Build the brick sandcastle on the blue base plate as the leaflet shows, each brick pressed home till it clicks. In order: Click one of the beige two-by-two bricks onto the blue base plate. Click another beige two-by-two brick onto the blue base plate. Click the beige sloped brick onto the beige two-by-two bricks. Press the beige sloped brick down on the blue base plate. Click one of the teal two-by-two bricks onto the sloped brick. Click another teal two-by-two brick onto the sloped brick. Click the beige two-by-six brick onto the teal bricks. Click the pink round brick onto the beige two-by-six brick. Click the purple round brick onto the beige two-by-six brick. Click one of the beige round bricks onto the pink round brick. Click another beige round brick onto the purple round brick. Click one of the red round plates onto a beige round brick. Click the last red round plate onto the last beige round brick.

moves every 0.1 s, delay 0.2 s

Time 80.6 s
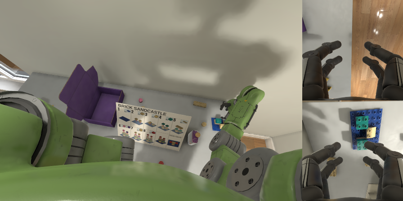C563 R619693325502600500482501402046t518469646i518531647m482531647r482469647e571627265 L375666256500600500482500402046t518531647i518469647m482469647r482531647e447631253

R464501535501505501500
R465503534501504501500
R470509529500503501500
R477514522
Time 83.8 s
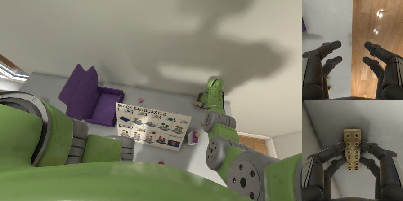C563 R595716350500600500473500404024t518480646i518521646m482521646r482480646e569626283 L375666256500600500482500402046t518531647i518469647m482469647r482531647e447631253

R500498499
R500490499
R502480497
R510472488500499499500
R519469478499498499500
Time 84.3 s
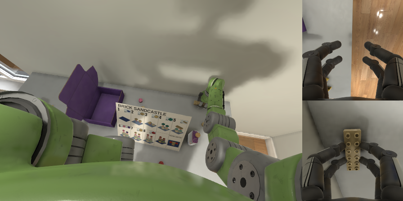C563 R595712349500600500473500404024t518480646i518521646m482521646r482480646e568626281 L375666256500600500482500402046t518531647i518469647m482469647r482531647e447631253

R526471469499497499500
R530475464499495498500
R533480461498494499500
R534484461498494500500
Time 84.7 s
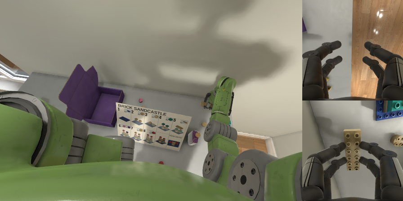C563 R605700338502600501477501403024t518480646i518521646m482521646r482480646e568628270 L375666256500600500482500402046t518531647i518469647m482469647r482531647e447631253

R535488460499494501500
R535492460499495501500
R532501464499496501500
R527509471
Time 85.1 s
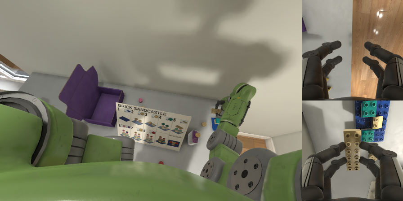C563 R620694322501600500485500401024t518480646i518521646m482521646r482480646e571628262 L375666256500600500482500402046t518531647i518469647m482469647r482531647e447631253

R516513482499499500500
R507513492
R501509497
hold
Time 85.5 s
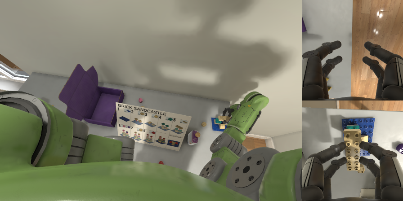C563 R627699314500600499488499401024t518480646i518521646m482521646r482480646e573629259 L375666256500600500482500402046t518531647i518469647m482469647r482531647e447631253

hold
hold
R500503499
R500507499
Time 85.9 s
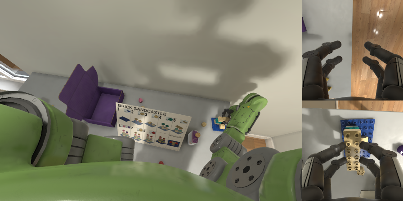C563 R627700313501600499488499401024t518480646i518521646m482521646r482480646e573629259 L375666256500600500482500402046t518531647i518469647m482469647r482531647e447631253

R500508499500499500500
R500506500
R500505500
R500505499
